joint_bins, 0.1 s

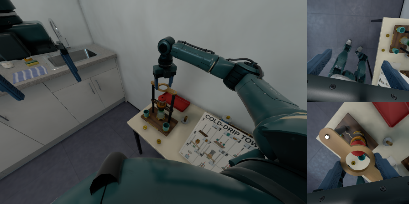R joints 82 39 -74 81 82 -100 42, 539 -229 317, 0 0 -100, -3 -100 0, 71. L joints 122 40 -90 104 -61 104 -93, 389 152 514, 0 0 -100, 33 -94 0, 110. Torso joints 473. Base. Head -18 45. Camera 107 -26 663, 67 -22 -71, -32 -95 0

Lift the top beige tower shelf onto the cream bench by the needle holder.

130 128 129 128 129 125 129 141 128 128 128 128 128 128 128 255 128 128 128 128 128 128
